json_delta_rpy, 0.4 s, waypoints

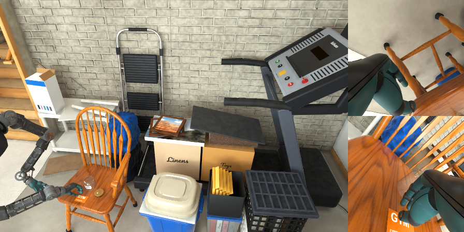R 491 96 498, 32 15 -93, 33 91 26, 10, tips 15 34 124, 21 60 125, 4 60 125, -12 60 122. L 220 138 455, 99 -11 -1, 1 0 100, 20, tips 15 -23 124, 15 -71 125, 6 -44 74, -10 -40 66. Base. Camera 1372 -889 1931, -13 81 -57, 99 14 -2

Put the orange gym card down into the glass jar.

{"right": {"position": {"x": 39.1, "y": -18.5, "z": -12.0}, "rotation": {"roll": -0.4, "pitch": -0.8, "yaw": 0.0}, "grip": 0.10, "thumb": {"thumb_x": 0.0, "thumb_y": 0.3, "thumb_z": 0.2}, "index": {"index_x": -0.1, "index_y": -0.2, "index_z": -0.7}, "middle": {"middle_x": 0.0, "middle_y": 0.3, "middle_z": 0.4}, "ring": {"ring_x": 0.0, "ring_y": 0.8, "ring_z": 0.1}}, "left": {"position": {"x": 3.1, "y": 6.5, "z": 2.0}, "rotation": {"roll": 0.0, "pitch": 0.0, "yaw": 0.1}, "grip": 0.21, "thumb": {"thumb_x": 0.2, "thumb_y": 0.9, "thumb_z": 0.3}, "index": {"index_x": 0.4, "index_y": 0.3, "index_z": -0.1}, "middle": {"middle_x": -0.1, "middle_y": 0.0, "middle_z": -0.6}, "ring": {"ring_x": 0.1, "ring_y": -0.4, "ring_z": -0.1}}, "base": {"forward": 0.1, "left": 0.0, "turn_left": 0.0}}
